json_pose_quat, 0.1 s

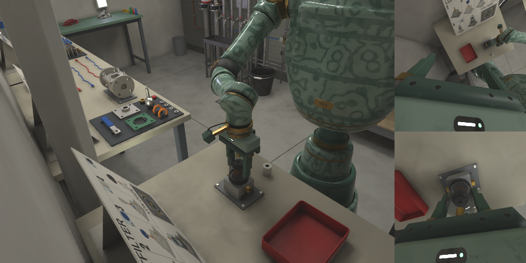R 488 -72 95, 0 0 -100, -18 -98 0, 53. L 535 234 582, 32 -20 -93, -72 -69 -10, 110. Base. Camera 942 282 612, -55 -62 -56, -71 70 -8
{"right": {"position": [0.488, -0.072, 0.095], "rotation": [0.002, -0.996, 0.092, 0.000], "gripper": 0.053}, "left": {"position": [0.535, 0.234, 0.582], "rotation": [0.026, 0.898, -0.394, 0.191], "gripper": 0.110}, "base": [0.000, 0.000, 0.000]}

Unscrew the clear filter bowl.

{"right": {"position": [0.487, -0.072, 0.094], "rotation": [-0.004, -0.985, -0.173, 0.000], "gripper": 0.044}, "left": {"position": [0.534, 0.234, 0.582]}}
